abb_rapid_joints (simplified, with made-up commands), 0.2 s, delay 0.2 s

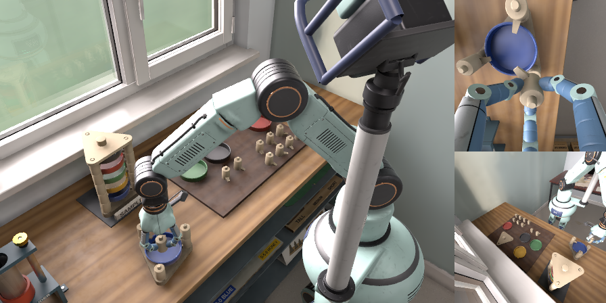R joints -50 36 95 -6 47 -95, 350 407 156, 1 -1 -100, -85 52 -1, 23, tips 0 -18 146, 18 11 146, -17 10 146. Torso joints 318. Base. Camera -195 761 1041, 50 -56 -66, -74 -67 2
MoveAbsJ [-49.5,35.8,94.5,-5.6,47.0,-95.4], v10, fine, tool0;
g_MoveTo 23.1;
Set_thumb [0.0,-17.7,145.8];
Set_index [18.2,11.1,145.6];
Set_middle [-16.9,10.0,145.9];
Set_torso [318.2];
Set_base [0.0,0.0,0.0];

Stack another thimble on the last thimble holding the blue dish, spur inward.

MoveAbsJ [-51.4,38.9,91.7,-5.4,46.4,-96.2], v80, fine, tool0;
g_MoveTo 8.5;
Set_thumb [0.0,3.3,133.7];
Set_index [-8.2,-4.5,128.2];
Set_middle [9.4,-6.0,127.5];
Set_base [-0.1,0.1,0.0];
